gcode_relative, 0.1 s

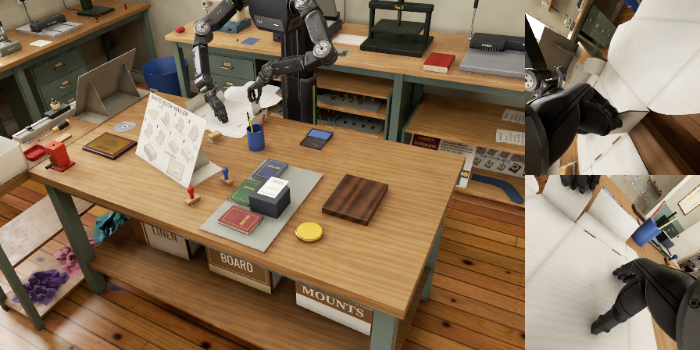R 527 -10 13, 1 3 -100, 17 99 3, 81, tips 11 -9 103, 18 89 104, 1 92 105, -10 90 102, -24 88 86. L 371 97 68, 21 10 -97, -14 99 7, 0, tips 13 -32 104, 17 -42 105, 5 -42 104, -10 -42 103, -24 -40 92. Base. Camera 1925 1622 1155, -58 -57 -58, -66 75 -7

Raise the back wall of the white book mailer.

T2 G91 G1 X7.1 Y0.6 Z0.9 A0.0 B4.0 C0.0 S0.0
